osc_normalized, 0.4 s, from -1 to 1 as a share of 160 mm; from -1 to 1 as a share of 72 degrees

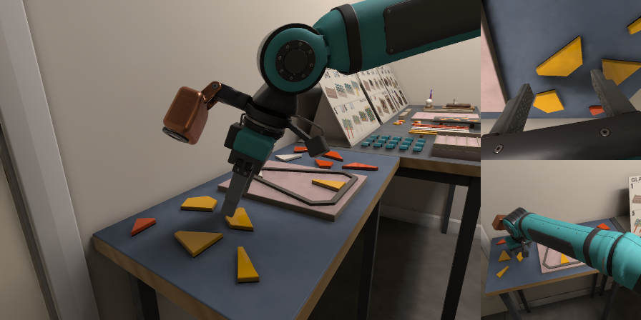R 565 588 43, 30 23 -93, -60 80 0, 72. Camera 229 828 229, 77 -57 -29, -61 -79 -4

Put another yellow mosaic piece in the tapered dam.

[-0.001, 0.004, -0.035, 0.000, 0.000, 0.000, -0.31]
